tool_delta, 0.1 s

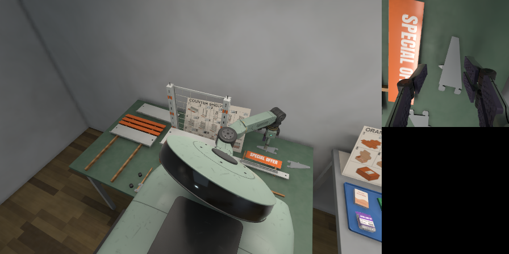R 466 984 829, -1 100 0, 29 0 96, 57. Base. Camera 1796, -2 70 71, 100 2 0

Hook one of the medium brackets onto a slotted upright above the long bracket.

R500510506501500489500
